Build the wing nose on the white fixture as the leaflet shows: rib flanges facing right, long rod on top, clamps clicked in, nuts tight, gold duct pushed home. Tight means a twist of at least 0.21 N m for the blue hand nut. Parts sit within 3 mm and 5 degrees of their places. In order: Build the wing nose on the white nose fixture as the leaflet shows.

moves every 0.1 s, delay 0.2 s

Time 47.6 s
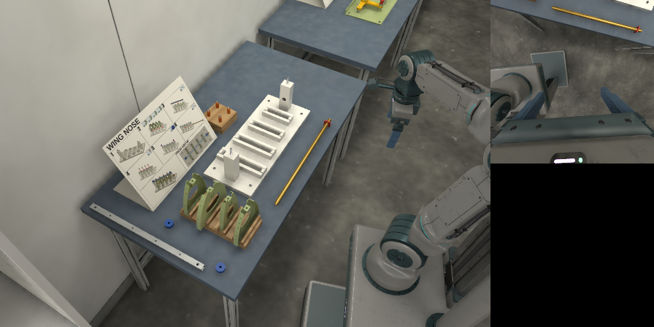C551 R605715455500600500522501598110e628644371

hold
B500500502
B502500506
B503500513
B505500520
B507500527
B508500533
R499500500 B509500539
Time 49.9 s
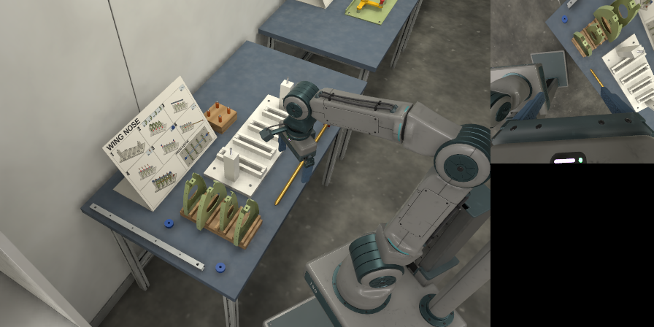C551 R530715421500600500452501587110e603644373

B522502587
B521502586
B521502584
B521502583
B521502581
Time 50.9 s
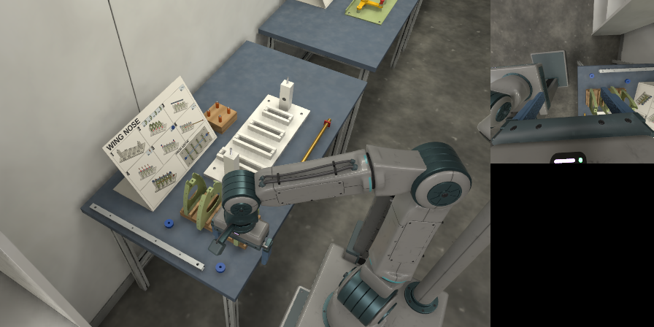C551 R498715357500600500410501543110e585644361

B515501558
B514501553
B512501548
R500500501 B510501543
B509501537
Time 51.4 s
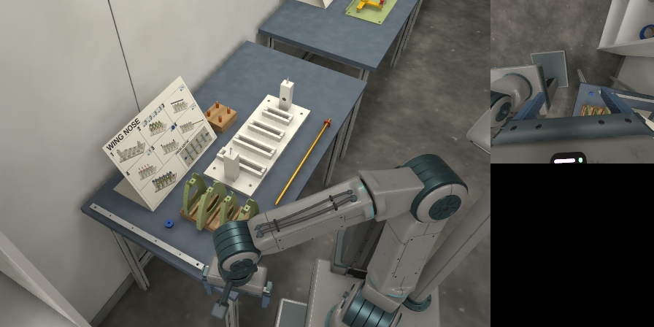C551 R497715331500600500402501521110e580644354

B508501531
B506501525
B504501519
B503501513
hold
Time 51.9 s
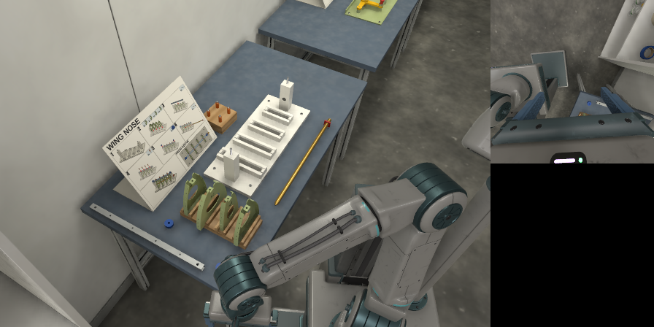C551 R499715316500600500400500508110e579644350

R499500500 B497501501
B489501497
B479501494
B470501493
B461501493
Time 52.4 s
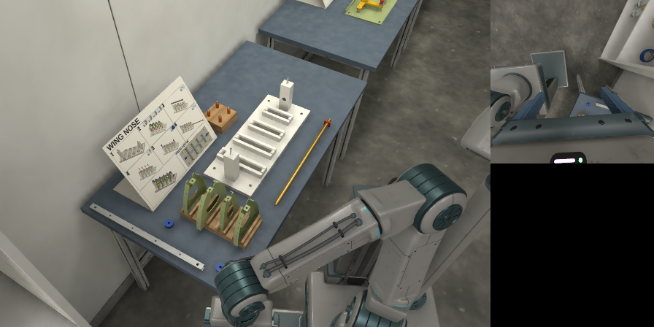C551 R499715316501600500400501507110e579644351

B453501491
B447501488
B441501485
B436501483
B432501481
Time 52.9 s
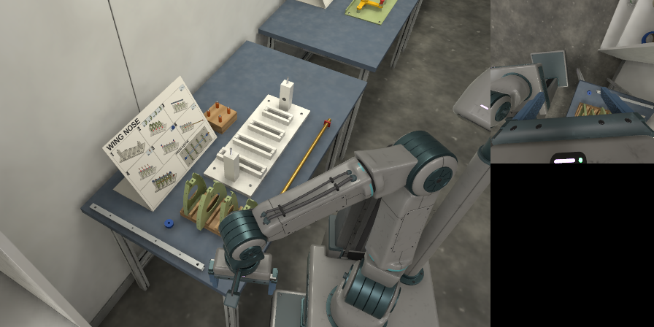C551 R500715342501600500401501513110e581644372

B430501479
B429501478
B430500478
B431500478
B434500477
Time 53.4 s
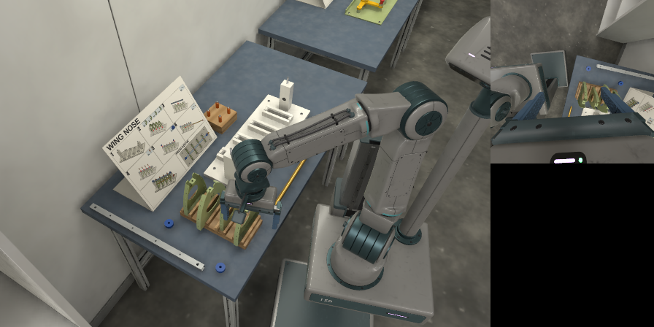C551 R505715384501600500402501521110e588644407

B438500477
B443500479
B449500480
B456500483
R500500499 B465500486
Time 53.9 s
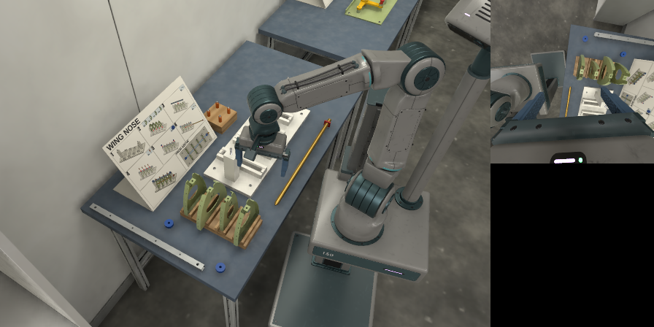C551 R512715424500600500404501529110e597644440

B473500489
B483500493
B492500496
B498500493
B500500481
